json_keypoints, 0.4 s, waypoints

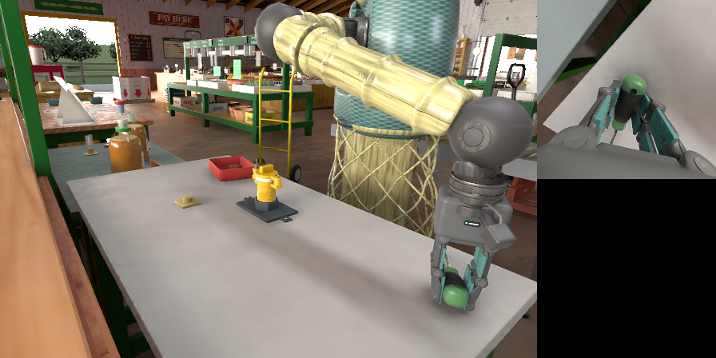R 906 -45 26, -4 1 -100, -24 -97 0, 28. Camera 1367 -249 331, -94 -15 -32, -16 99 2
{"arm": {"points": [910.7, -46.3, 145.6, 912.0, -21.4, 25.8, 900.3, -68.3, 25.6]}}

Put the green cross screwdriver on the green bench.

{"arm": {"points": [909.3, -46.3, 136.3, 911.0, -23.6, 16.4, 900.3, -66.7, 16.3]}}
